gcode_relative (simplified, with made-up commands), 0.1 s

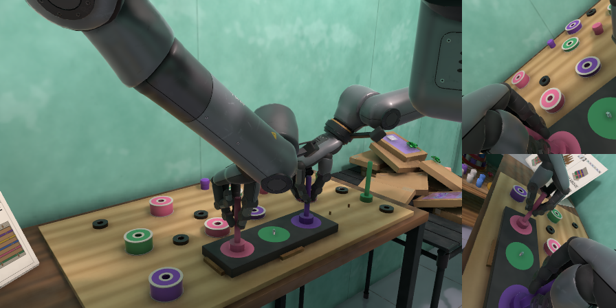R 412 -92 96, 1 0 -100, 51 86 0, 0, tips 12 40 122, 24 55 123, 6 58 124, -14 43 57. L 428 99 98, 1 1 -100, -100 10 -1, 0, tips 16 -39 123, 24 -57 125, 6 -55 124, -14 -43 56. Camera -78 562 447, 72 -63 -31, -66 -75 0

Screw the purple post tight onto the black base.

T1 G91 G1 X0.5 Y0.2 Z0.0 A0.1 B0.1 C-4.5 S0.0
T2 G91 G1 X0.0 Y0.3 Z0.0 A0.1 B-0.1 C-4.7 S0.0
